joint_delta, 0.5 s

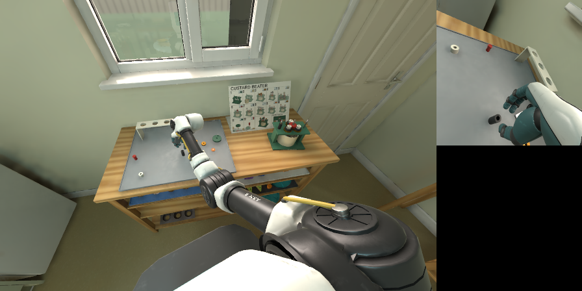R joints 42 -10 62 11 -73 -33, 635 -78 940, 0 -2 -100, 79 61 -1, 27, tips 15 26 124, 24 68 126, 6 68 126, -10 40 66, -22 39 60. Torso joints 441. Base. Head -25 48. Camera 65 -35 1542, 60 -28 -74, -42 -91 0

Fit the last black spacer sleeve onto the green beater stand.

R498504482513517493499t500500500m500500500r500500500l500500500 B500500500
